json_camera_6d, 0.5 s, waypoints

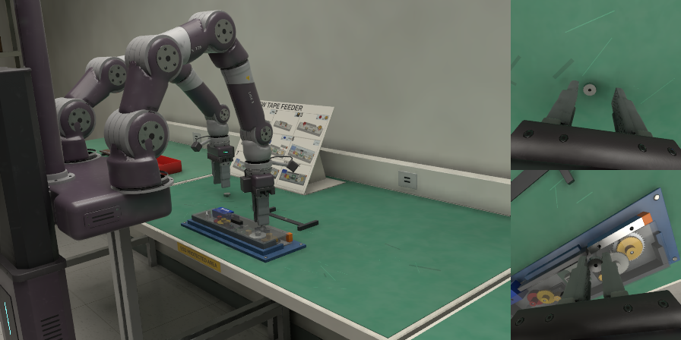R 16 124 1445, 6 97 24, 31 21 -93, 20. L -110 39 1843, 5 97 24, -48 -18 86, 50. Base. Camera 527, -6 -97 -24
{"right": {"position": [0.016, 0.124, 1.445], "rotation": [0.948, -0.129, 0.291, 0.313, 0.212, -0.926], "gripper": 0.020}, "left": {"position": [-0.110, 0.039, 1.843], "rotation": [-0.877, 0.153, -0.455, -0.477, -0.185, 0.859], "gripper": 0.050}, "base": [0.000, 0.000, 0.000]}

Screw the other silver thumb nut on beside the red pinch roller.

{"right": {"position": [0.015, 0.124, 1.445], "rotation": [0.948, -0.129, 0.290, 0.313, 0.212, -0.926], "gripper": 0.000}, "left": {"position": [-0.098, 0.040, 1.841], "rotation": [-0.881, 0.165, -0.444, -0.469, -0.180, 0.864], "gripper": 0.050}, "base": [0.000, 0.000, 0.000]}
